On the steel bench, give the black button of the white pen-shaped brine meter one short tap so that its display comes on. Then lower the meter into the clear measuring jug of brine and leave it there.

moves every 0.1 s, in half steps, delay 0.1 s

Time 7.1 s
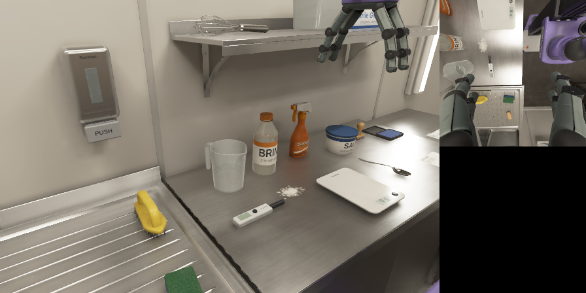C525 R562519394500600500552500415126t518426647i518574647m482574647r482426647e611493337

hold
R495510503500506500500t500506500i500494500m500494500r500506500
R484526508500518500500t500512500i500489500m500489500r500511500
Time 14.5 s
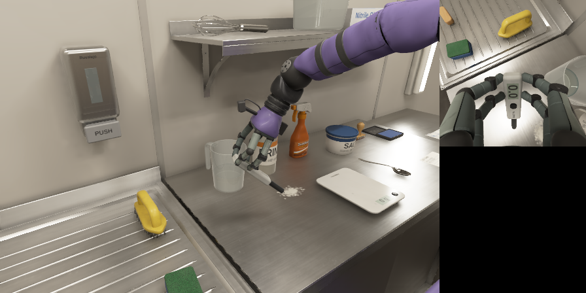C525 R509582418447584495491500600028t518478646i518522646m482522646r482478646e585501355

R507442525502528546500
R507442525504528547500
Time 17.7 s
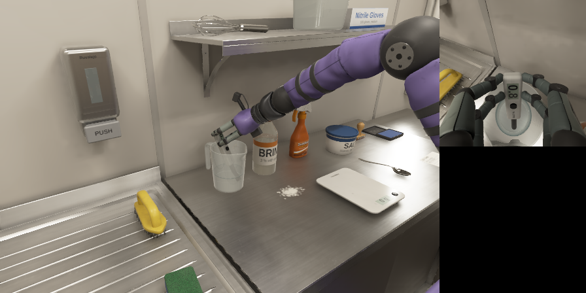C525 R495588464431559541551500586028t518478646i518522646m482522646r482478646e574513373

R498516501
R500506500
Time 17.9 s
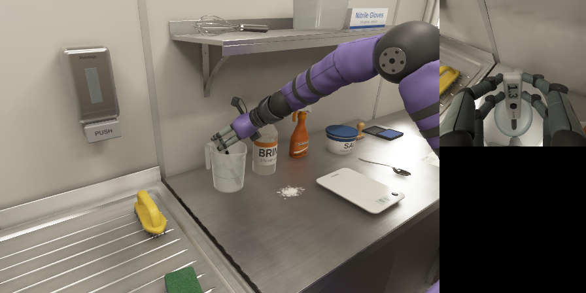C525 R495591464431560541551500586028t518478646i518522646m482522646r482478646e572514374

hold
hold
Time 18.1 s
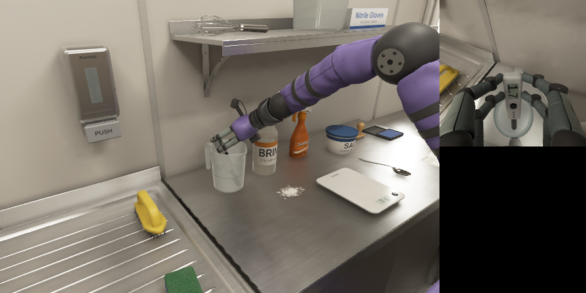C525 R495592464431560541551500586028t518478646i518522646m482522646r482478646e572515374

hold
R500502500t500516494i500475490m500476490r500523491
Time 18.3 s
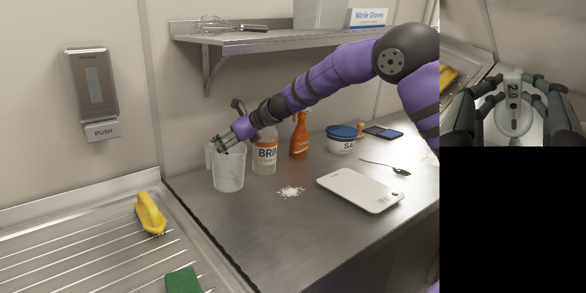C525 R495592464431560541551500586028t518478646i518522646m482522646r482478646e572515374

Rt500506499i500491498m500491498r500508498
R500502500t500499500i500501500m500501500r500499500
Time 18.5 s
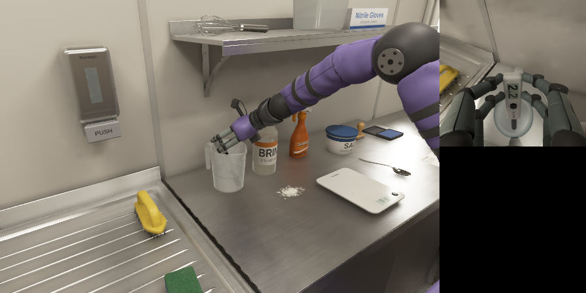C525 R495592464431560541551500586028t518478646i518522646m482522646r482478646e572515374

R502500499t500499500i500501500m500501500r500499500
R505494497t500499500i500501500m500501500r500499500
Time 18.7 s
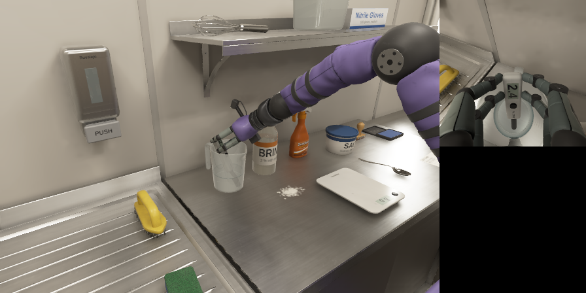C525 R494592464431560541551500586030t518477647i518523646m482523646r482477646e572515374

R508484494t500498500i500502500m500502500r500499500
R519472489t500497500i500503500m500503500r500497500
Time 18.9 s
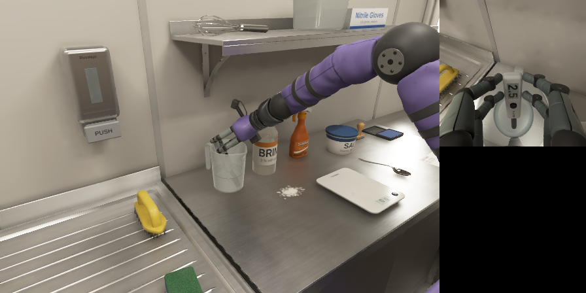C525 R495592464431560541551500586032t518476646i518524647m482524646r482476646e573514374

R531460481
R546456472i500502500m500502500
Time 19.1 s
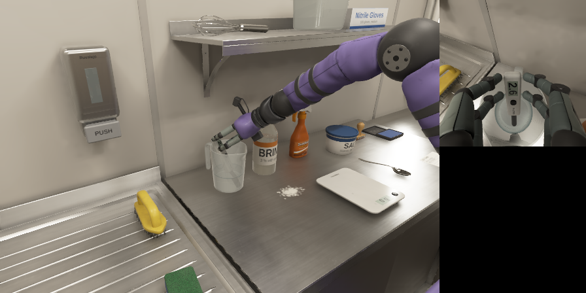C525 R497589463431560541551500586036t518474646i518526647m482526647r482475646e574512372

R556454465t500498500i500502500m500502500r500497500
R564458461t500492500i500508500m500508500r500492500
